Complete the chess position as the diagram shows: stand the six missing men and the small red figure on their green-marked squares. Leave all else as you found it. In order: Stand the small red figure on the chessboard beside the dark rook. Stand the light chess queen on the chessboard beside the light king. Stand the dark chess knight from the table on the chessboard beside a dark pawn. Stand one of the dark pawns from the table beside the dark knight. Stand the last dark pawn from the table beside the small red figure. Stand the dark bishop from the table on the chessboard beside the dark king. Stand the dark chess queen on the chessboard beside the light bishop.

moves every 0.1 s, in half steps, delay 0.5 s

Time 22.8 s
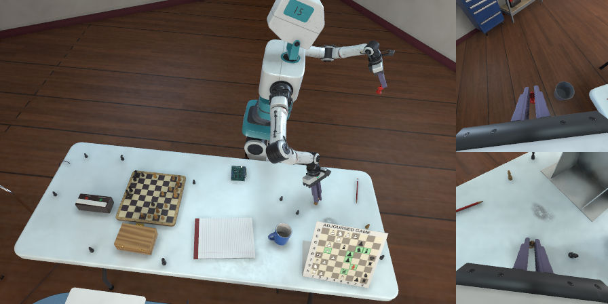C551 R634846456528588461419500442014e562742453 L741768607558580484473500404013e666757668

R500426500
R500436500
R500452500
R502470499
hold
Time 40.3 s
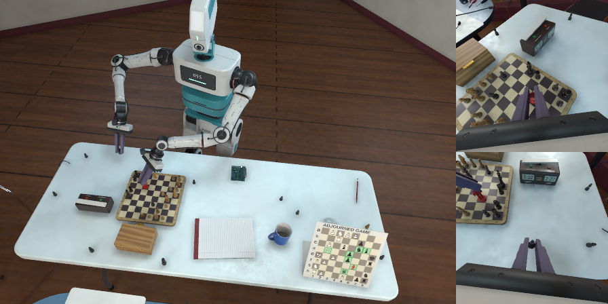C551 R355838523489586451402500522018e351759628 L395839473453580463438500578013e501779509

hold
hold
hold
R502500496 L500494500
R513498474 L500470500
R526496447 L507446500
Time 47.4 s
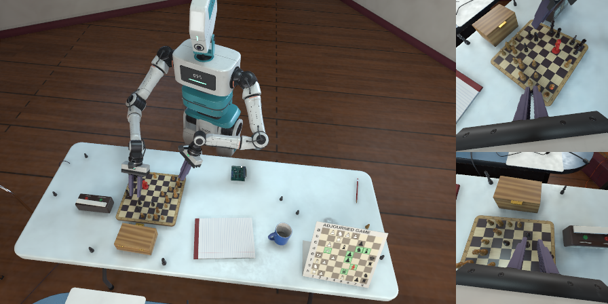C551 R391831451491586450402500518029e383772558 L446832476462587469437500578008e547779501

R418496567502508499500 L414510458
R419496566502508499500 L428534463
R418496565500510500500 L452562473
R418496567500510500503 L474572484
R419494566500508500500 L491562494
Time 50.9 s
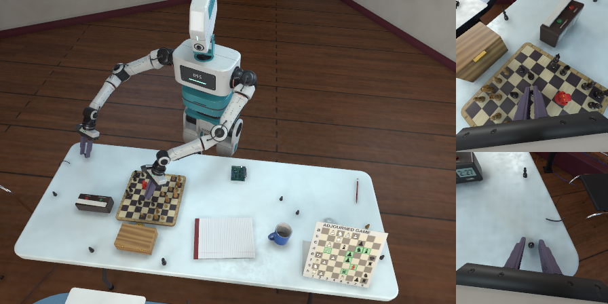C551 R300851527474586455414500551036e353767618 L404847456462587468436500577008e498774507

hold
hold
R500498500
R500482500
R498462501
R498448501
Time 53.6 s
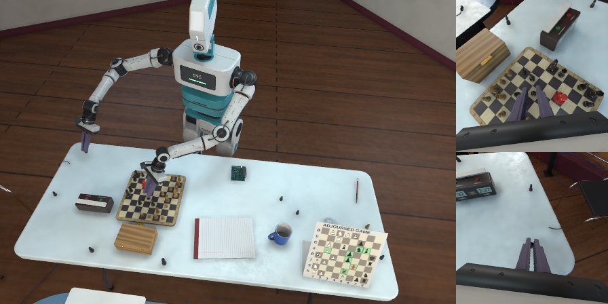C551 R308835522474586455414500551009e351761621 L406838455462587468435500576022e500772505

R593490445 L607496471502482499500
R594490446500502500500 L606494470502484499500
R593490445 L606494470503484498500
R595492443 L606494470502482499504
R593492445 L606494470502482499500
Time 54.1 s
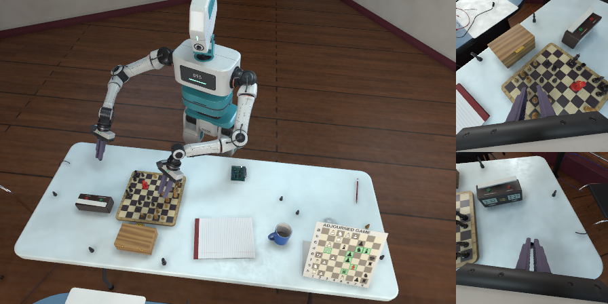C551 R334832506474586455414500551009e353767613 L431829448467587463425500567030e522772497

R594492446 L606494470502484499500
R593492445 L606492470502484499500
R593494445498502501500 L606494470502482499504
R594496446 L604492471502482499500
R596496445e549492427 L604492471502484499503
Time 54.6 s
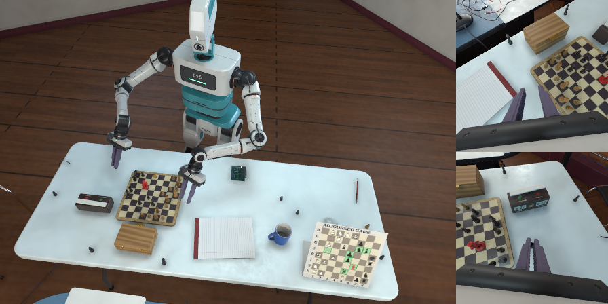C551 R360829491473586456414500551009e359775596 L460827440474587459415500553034e545772496

R593502445e542472424 L606492470500484500500
R590514447e544470430 L606494470500482500500
R572544459e543480446 L603494472502482499500
R551570472e537494466 L596492474502484499503
R526572484e527508486 L578494479500488497500
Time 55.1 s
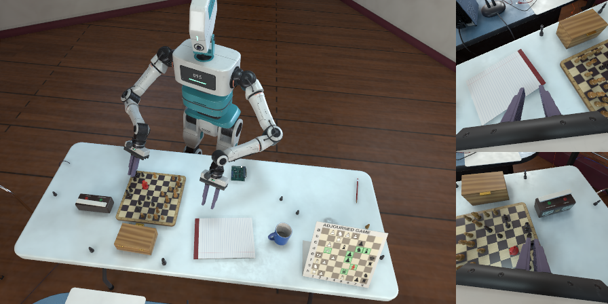C551 R386827476472585456415500552009e372780576 L489825432481588456408500539041e564768500

R508560494e515508497 L556496485500492497500
R501546502e504502499 L529498492500494500500
R500530503
R498514501 L500500500
R498506501
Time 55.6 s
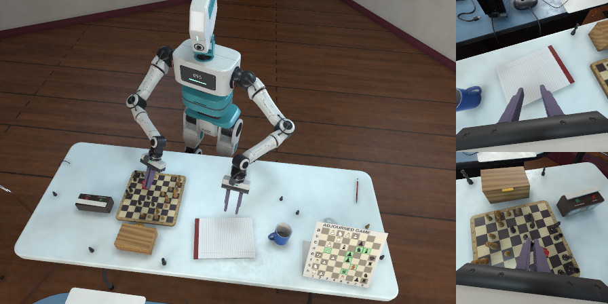C551 R405838464472585456415499552009e385774559 L517823424488588455403499524044e578762506

hold
hold
R498502501502500499514
hold
hold
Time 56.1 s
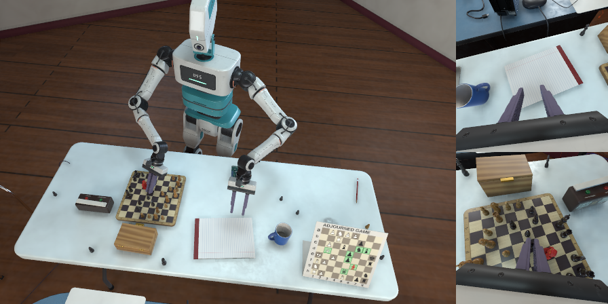C551 R406847464472585455415500552009e387775558 L523823422490588454402500521044e581760508

hold
hold
hold
R500484500500500500504
R502456499
R500428500502500499540
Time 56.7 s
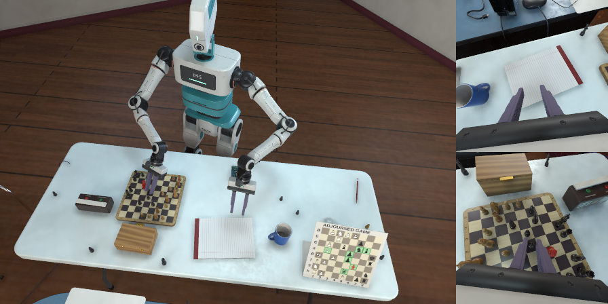C551 R405847464473586456415500552023e387775558 L523823422490588454402500521044e581760508

R501410502505500497540
R501416502507502495540
R501434502508502497530
R501460502506500498500
R502482499
hold
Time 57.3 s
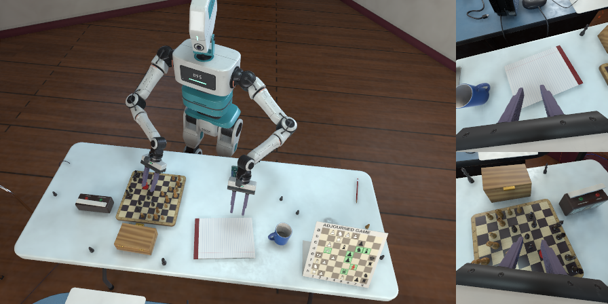C551 R405836464474586456415500552059e384772557 L523823422490588454402500521044e581760508

R500500500
hold
B500500498
B500500491
B499500480
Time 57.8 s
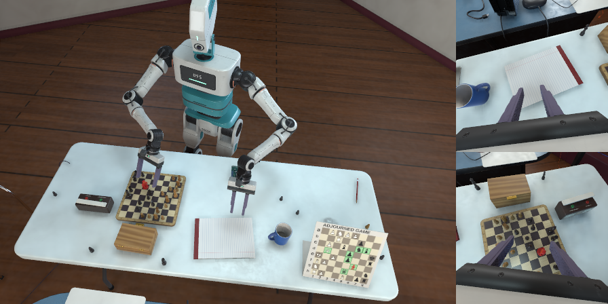C551 R406823464475588460415500552097e382765555 L523823422490588454402500521044e581760508

L497500500 B499500469
R498500501 B499500460
B499500452
R498500501 L499500498500502500500 B499500444
R498500501 L497500500 B499500437
B499500431
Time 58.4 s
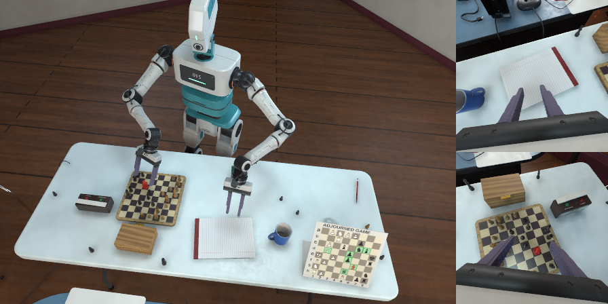C551 R400823468473588461417500556097e381765558 L515823421488588455403500525044e578760505

B499500427
B498500424
B498500422
R500500503 B498500421
B499500423
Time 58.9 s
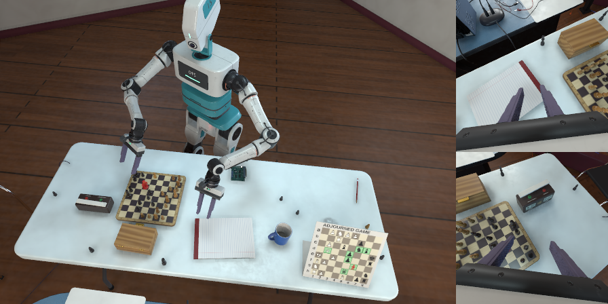C551 R374823489466588468431500572097e375765580 L477823419478588459411500545044e558760489

R500500500 B499500426
B498500430
B498500435
B499501441
B499501448
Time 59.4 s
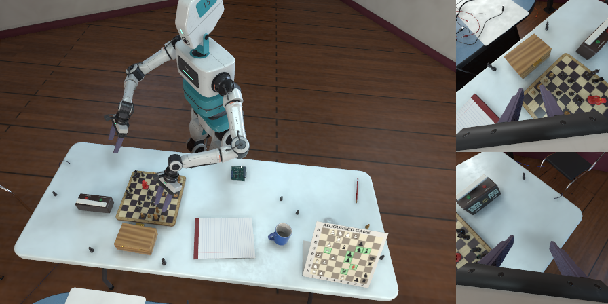C551 R347823528458588479455500589097e374765613 L424823430467588467428500570044e522760473

R500500497 B499500457
L503500500 B499500467
B500500477
R500500497 L502500496 B500500486
L502500496 B502500493
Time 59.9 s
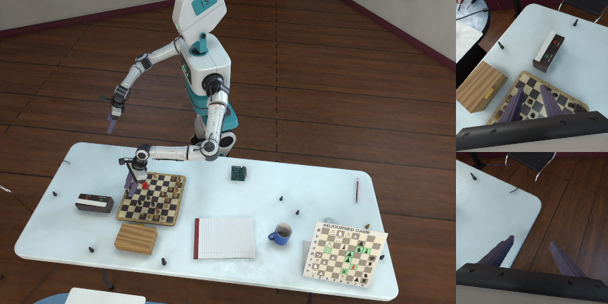C551 R333823565454588490479500598097e382765642 L383823451460588476448500585044e488760468

L502500499500498500500 B512500487
R499500498 B526499472
R494506502 L492504503 B540498457
B550498446
R498502504 L497500502 B556497439
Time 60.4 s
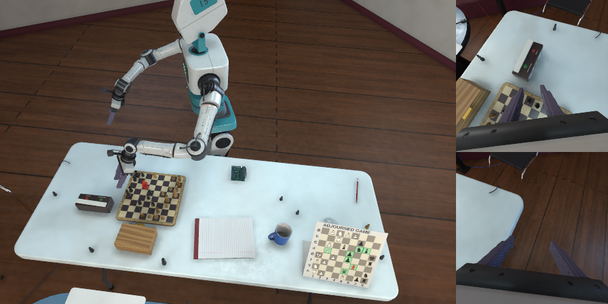C551 R331823579453588495488500599097e387765654 L370823461458588480457500590044e473760468

L498500501500502500500 B556497438
B551497443
B543498452
B531499465
R503498498 L503498498 B517499481
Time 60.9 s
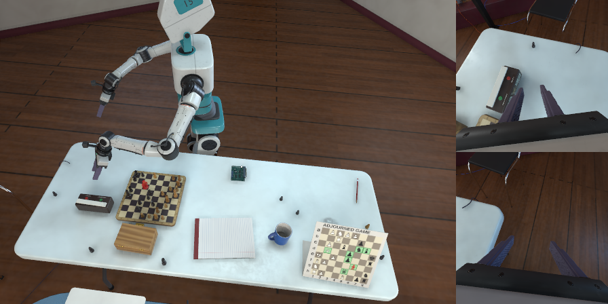C551 R310823599453588502503500600097e378765662 L332823476455588486469500595044e441760468

L505498497
R504496495 L507496495
hold
L498500501500498500500
hold
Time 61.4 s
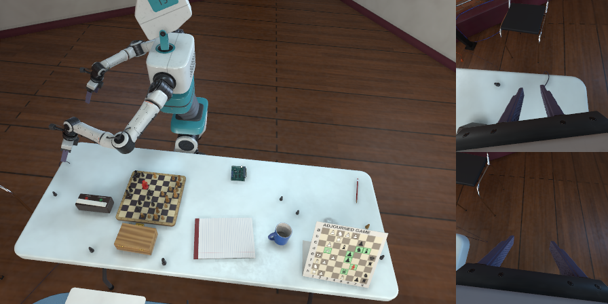C551 R288823627455589510521500598097e367765679 L287823503454589494488500599044e389760476

L500500500500500500500
hold
hold
hold
L513500474500494500500
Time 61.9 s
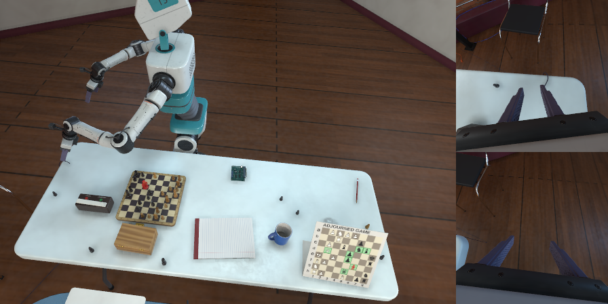C551 R289823627454588510521500598097e367765679 L288823503454588494487500599044e388760476

L529498443498488501500
L540498421500482503500
L546498409500480500500
L550498404500480500500
L550498404498480501500
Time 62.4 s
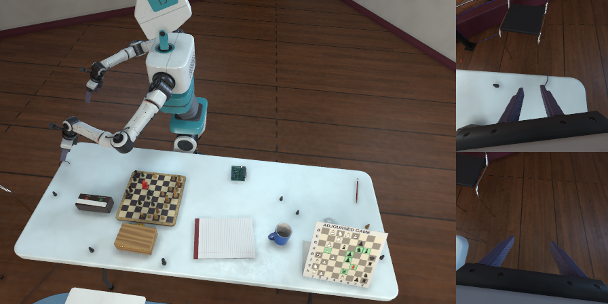C551 R289823627454588510521500598097e366765679 L288823502454588494487500599044e388760476

L550498404498478501500
L550498401498478501500
L550498401498478501500
L550498404500478500500
L550498404500480500500
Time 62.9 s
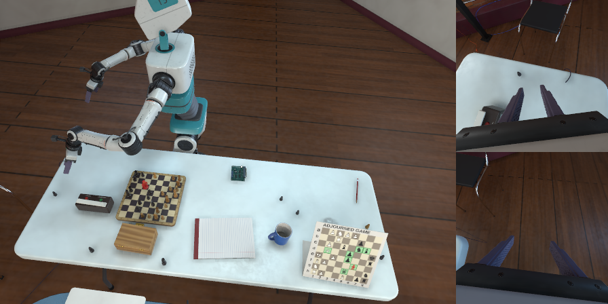C551 R289823627454588510521500598097e366765679 L300822479454588485470500595044e400752468

L550498404498480501500
L552500403498478501500
L550498404498478501500
L551498406498480501500
L550498404498480501500
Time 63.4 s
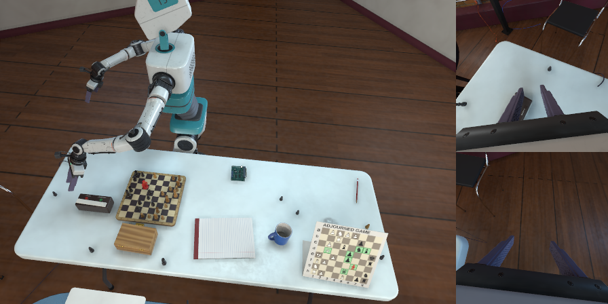C551 R289823627454588510521500598097e366765679 L314822452457587476451500587044e412739463

L552498403498478501500
L552498403498478501500
L553498404498478501500
L553500404498478501500
L548502405498478501500
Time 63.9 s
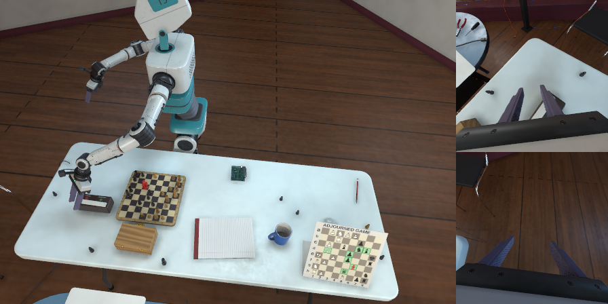C551 R289823627454588510521500598097e366765679 L328821425462586466435500576044e419730462

L547514411498478501500
L538544432498484501500
L525570456499492498500
L511570478499496498500
L503554493
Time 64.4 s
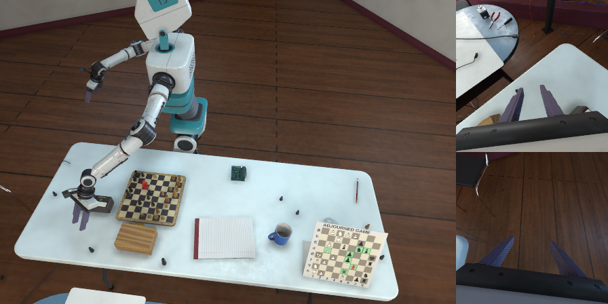C551 R289823627454588510521500598097e366765679 L342821398468585458420500560044e420728462

L500528500
L501510502
hold
hold
L499518496500500500493
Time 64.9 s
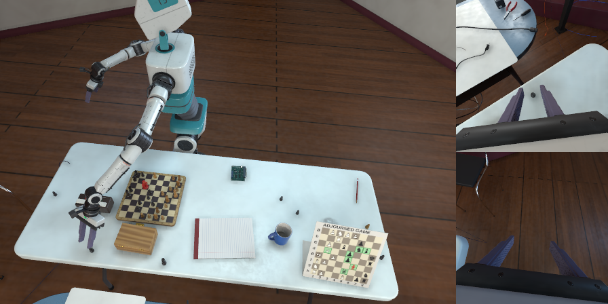C551 R289823627454588510521500598097e366765679 L349835385473585455414500552044e414741463

L498536494500500500490
L498540497
L499532498
L502524499
L503520500
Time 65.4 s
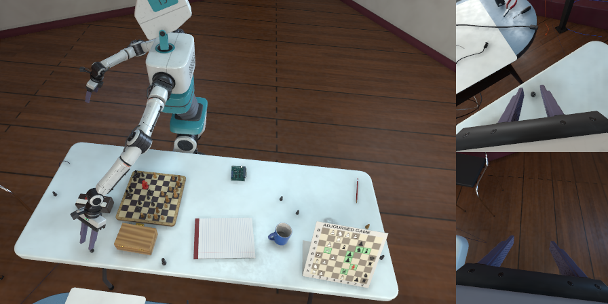C551 R289823627454588510521500598097e366765679 L349837385473585455414500552044e413743463

L501512502
hold
hold
L500500500500500500466
hold
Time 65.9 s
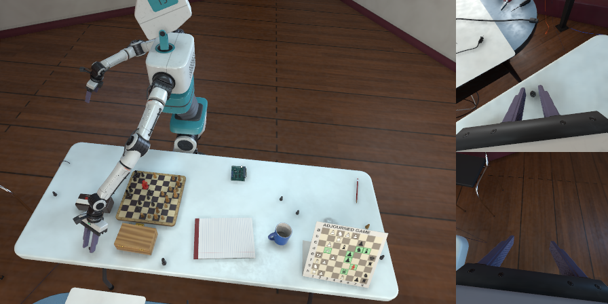C551 R289823627454588510521500598097e366765679 L349846384473585455414500552034e409752465

hold
hold
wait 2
L500496500
L500478500
L500456500
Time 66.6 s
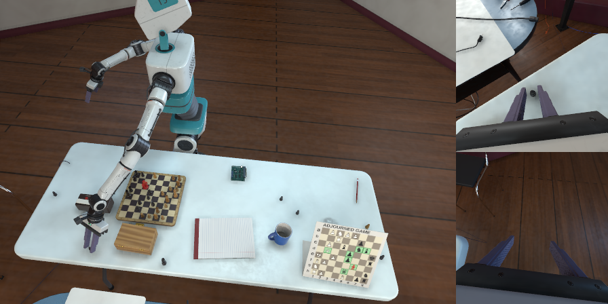C551 R289823627454588510521500598097e366765679 L349847384473585455414500552020e408753466

L500434500
L500422500
L498422501
L498428501
L500444500
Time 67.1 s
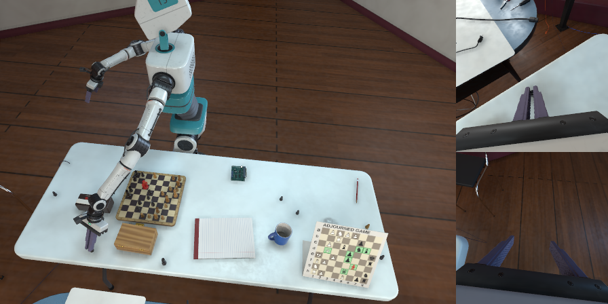C551 R289823627454588510521500598097e366765679 L349845384473585455414500552009e409751465

L500462500
L500480500
hold
hold
hold
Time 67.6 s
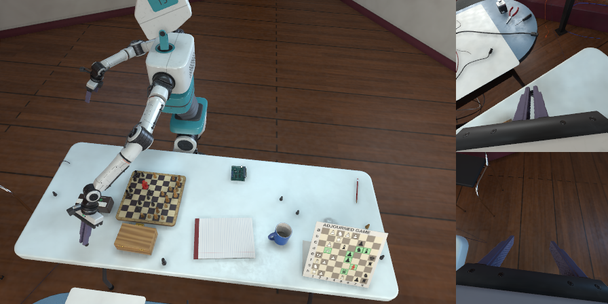C551 R289823627454588510521500598097e366765679 L349826384473585455414500551009e416736462

hold
B499500500
B492500504
L500500500 B481500510
B467499516
B455499521
R503496498 L504498499 B447499526
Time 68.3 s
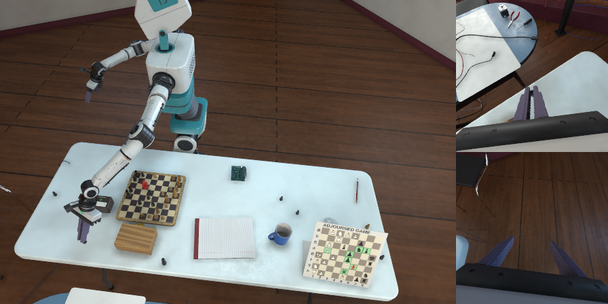C551 R289823627454588510521500598097e366765679 L349820384473585455414500552009e417733462

B442499529
L502500499 B440498530
B441498529
B446499526
B454499523
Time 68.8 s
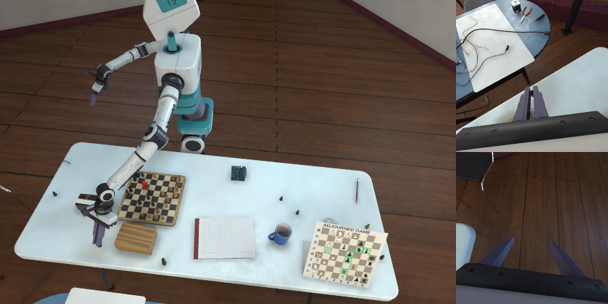C551 R301823619454588508517500599097e376765675 L372821379475585454412500548009e437733460

B465499518
R497504502 L496500501 B477500512
R497504502 L496500501499500498500 B490500505
hold
hold
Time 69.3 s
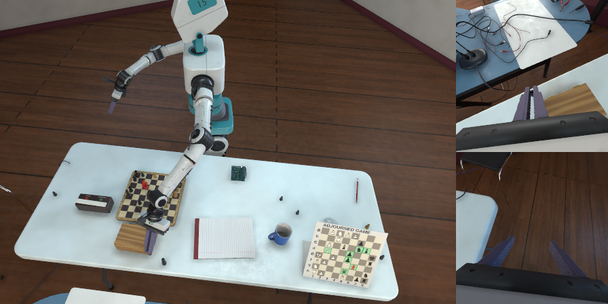C551 R332823602453588503506500600097e400765666 L429820372480585451407500538009e484733460

hold
hold
hold
hold
L481496525500508500500
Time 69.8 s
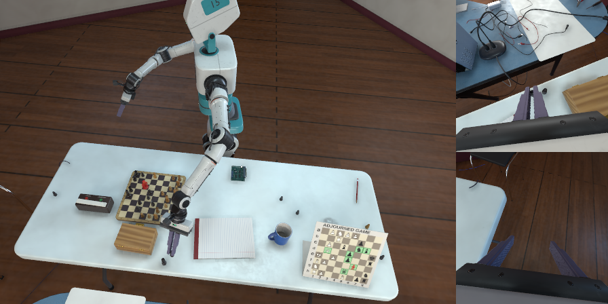C551 R343823597453588501502500600097e409765664 L449820371482585450406500534009e501733461

L461494552500514500500
L445492571500520500500
L435490582500524500500
L432490587502526499500
L431490590503526500500
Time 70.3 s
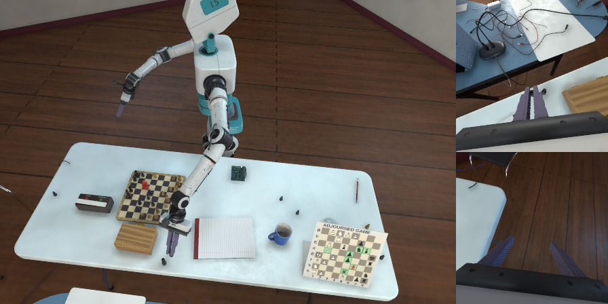C551 R342823598453588501502500600097e408765664 L449820371482585450406500534009e500733461

L433490589503524500500
L432490587501526502500
L432490587501526502500
L433490589500526500500
L433490589500526500500
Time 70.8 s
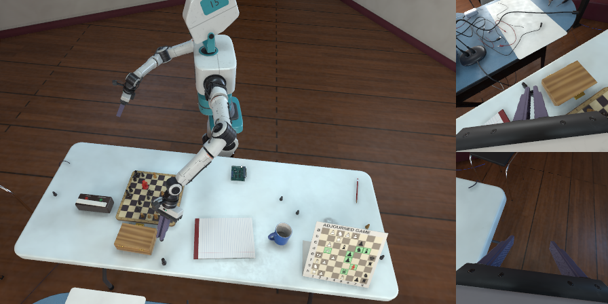C551 R343823597453588501502500600097e409765663 L434818390473585454414501552009e503725462

L431490590503524500500
L431490590503524500500
L432490587500526500500
L433494589500528500500
L436504586501526502500
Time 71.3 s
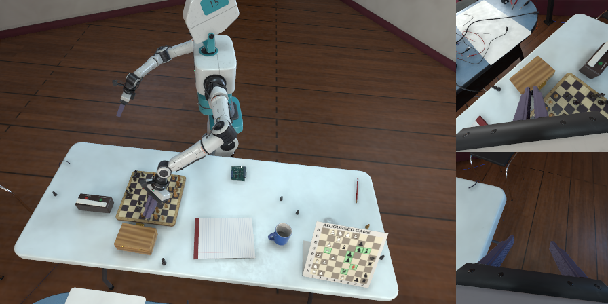C551 R343823597453588501502500600097e409765663 L415815414463585462429501571009e503724462

L449536567501520502500
L467566543500512500500
L483570521
L496554508
L501528502
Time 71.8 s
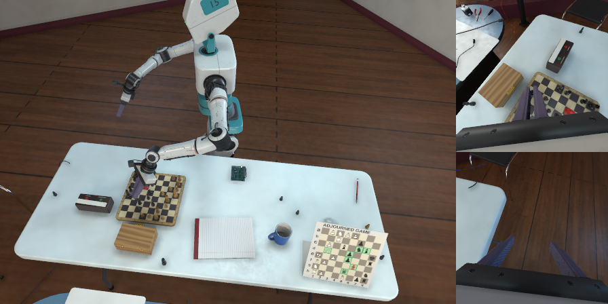C551 R343823597453588501502500600097e409765663 L396813439455585473449500586009e498734460

L502510499
hold
hold
L489526495
L481554491
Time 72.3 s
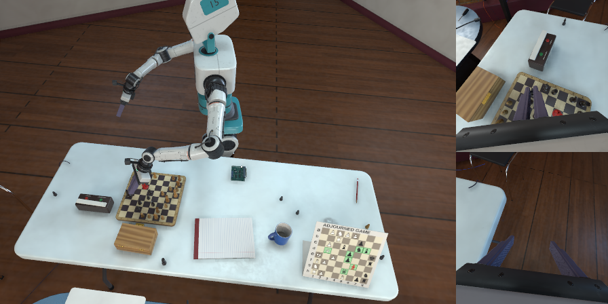C551 R343823597453588501502500600097e409765663 L388826450453585478458500591009e492747461

L487562495
L496556498e487524506
L500542500
L500528500
hold
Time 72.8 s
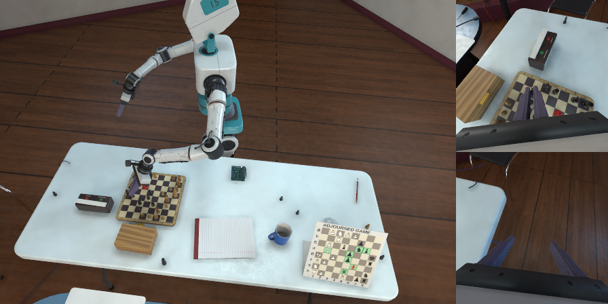C551 R343823598453588501502500600097e409765664 L387830450453585478458500591009e491750462

L502504499
hold
hold
L500500500500500500514
L500500500500500500512
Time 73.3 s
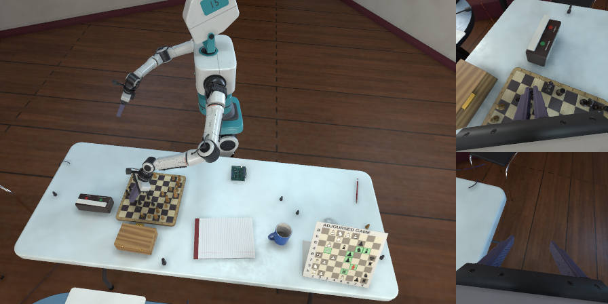C551 R343823597453588501502500600097e409765664 L386843449453585478458500591009e487757463

hold
hold
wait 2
L500496500
L500472500
L502444496
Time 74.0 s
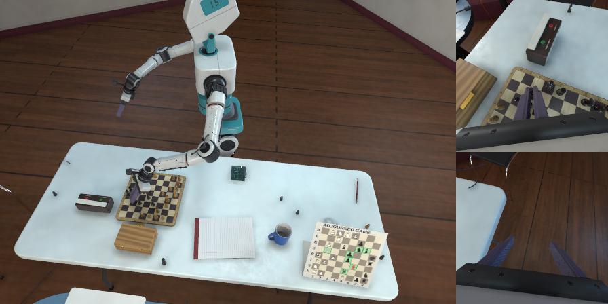C551 R343823598453588501502500600097e409765664 L386844449452585478458500591019e487757464

L514428478500494500505
L528428456500488500500
L543450433500484500500
L553474419498478501503
L557486411498476501500
L557490411500476500503
